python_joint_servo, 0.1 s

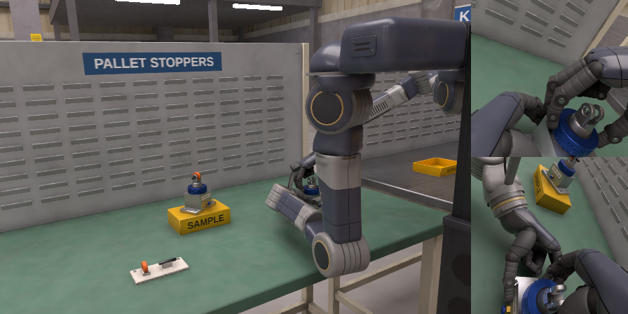R joints 36 95 -118 97 94 -25 -2, 472 -58 76, -1 0 -100, 50 87 -1, 52, tips 15 12 125, 25 78 125, 7 79 125, -10 42 56, -22 42 51. L joints 21 0 -33 90 60 -43 8, 472 -39 37, 0 -91 -42, -100 0 0, 58, tips 15 -11 124, 24 -83 125, 6 -84 126, -10 -43 56, -22 -42 51. Torso joints 631. Base. Camera -445 729 455, 86 -47 -22, -48 -87 -4
right.servo_j([0.629, 1.661, -2.060, 1.695, 1.638, -0.435, -0.041])
right.gripper.move(0.052)
right.move_thumb(0.015, 0.012, 0.125)
right.move_index(0.025, 0.078, 0.125)
right.move_middle(0.007, 0.079, 0.125)
right.move_ring(-0.010, 0.042, 0.056)
right.move_little(-0.022, 0.042, 0.051)
left.servo_j([0.373, 0.008, -0.575, 1.570, 1.047, -0.749, 0.134])
left.gripper.move(0.058)
left.move_thumb(0.015, -0.011, 0.124)
left.move_index(0.024, -0.083, 0.125)
left.move_middle(0.006, -0.084, 0.126)
left.move_ring(-0.010, -0.043, 0.056)
left.move_little(-0.022, -0.042, 0.051)
torso.move(0.631)
base.move(0.000, 0.000, 0.000)

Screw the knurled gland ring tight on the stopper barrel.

right.servo_j([0.581, 1.745, -2.140, 1.756, 1.327, -0.380, 0.482])
right.gripper.move(0.037)
right.move_thumb(0.017, 0.044, 0.117)
right.move_index(0.023, 0.063, 0.122)
right.move_middle(0.006, 0.062, 0.120)
right.move_ring(-0.011, 0.042, 0.056)
right.move_little(-0.021, 0.041, 0.052)
left.servo_j([0.373, 0.007, -0.575, 1.574, 1.043, -0.751, 0.139])
left.gripper.move(0.043)
left.move_thumb(0.018, -0.042, 0.118)
left.move_index(0.022, -0.065, 0.122)
left.move_middle(0.006, -0.067, 0.122)
left.move_ring(-0.010, -0.043, 0.055)
left.move_little(-0.021, -0.041, 0.051)
